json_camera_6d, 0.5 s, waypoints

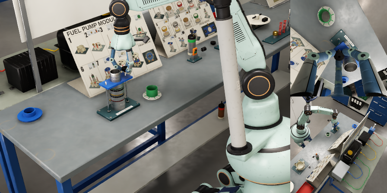R -79 -114 1638, 5 86 51, -47 47 -75, 21, tips 0 -17 146, 17 9 146, -16 9 146. Base. Camera 910, -5 -86 -51
{"arm": {"position": [-0.079, -0.114, 1.638], "rotation": [0.880, 0.207, -0.428, -0.473, 0.468, -0.746], "gripper": 0.021, "thumb": [0.000, -0.017, 0.146], "index": [0.017, 0.009, 0.146], "middle": [-0.016, 0.009, 0.146]}, "base": [0.000, 0.000, 0.000]}

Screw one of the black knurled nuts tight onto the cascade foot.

{"arm": {"position": [-0.079, -0.103, 1.644], "rotation": [0.880, 0.208, -0.428, -0.474, 0.468, -0.746], "gripper": 0.006, "thumb": [0.000, -0.005, 0.140], "index": [0.000, 0.000, 0.137], "middle": [-0.001, 0.002, 0.139]}, "base": [0.000, 0.000, 0.000]}
